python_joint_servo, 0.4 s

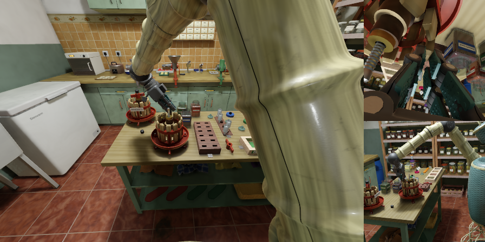R joints 150 -12 22 88 -31 -82 133, 728 -45 186, -7 -57 -82, 99 -12 0, 9. Torso joints 399. Base. Head -9 33. Camera 138 -14 488, 83 -13 -54, -16 -99 0
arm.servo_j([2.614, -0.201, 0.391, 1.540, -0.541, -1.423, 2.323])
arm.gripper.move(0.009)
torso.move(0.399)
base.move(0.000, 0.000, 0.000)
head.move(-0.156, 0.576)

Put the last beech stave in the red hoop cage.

arm.servo_j([2.607, -0.205, 0.387, 1.547, -0.539, -1.406, 2.328])
arm.gripper.move(0.000)
